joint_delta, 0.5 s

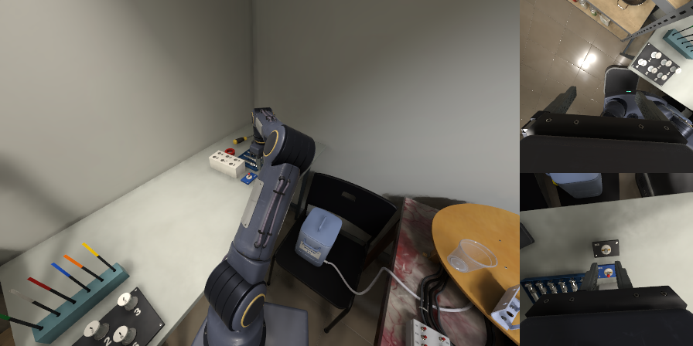R joints -56 -25 -120 68 -28 79 137, 84 -707 983, 0 0 -100, 46 89 0, 30. L joints -17 7 4 64 -21 115 13, 374 240 1246, 0 0 -100, 0 -100 0, 110. Torso joints 466. Base. Head -80 41. Camera -15 -84 1487, 13 -74 -66, -99 -17 0

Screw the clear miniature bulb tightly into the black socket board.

done
